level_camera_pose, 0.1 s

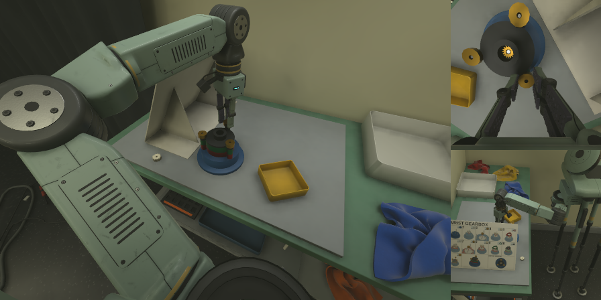R 7 325 461, 0 100 0, -47 0 88, 24. Base. Head 18 45. Camera 458, 0 71 71, 100 0 0
R502581365500600500453500588024 B500500500 E500500

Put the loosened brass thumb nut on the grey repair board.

R502580365500600500453500588016
